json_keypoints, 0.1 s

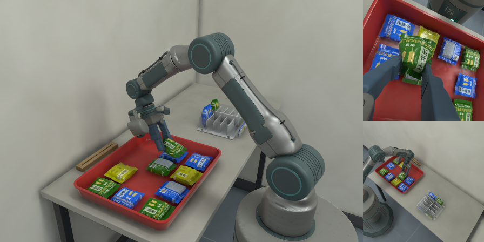R 543 -77 108, -45 5 -89, -10 99 11, 47. Base. Camera -73 763 770, 47 -75 -46, -84 -54 2
{"arm": {"points": [597.8, -82.8, 214.7, 546.7, -110.0, 104.4, 540.1, -43.8, 111.4]}, "base": [0.0, 0.0, 0.000]}

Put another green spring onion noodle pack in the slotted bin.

{"arm": {"points": [582.1, -151.4, 229.0, 538.9, -177.5, 115.2, 531.2, -111.9, 122.4]}, "base": [0.0, 0.2, 0.000]}
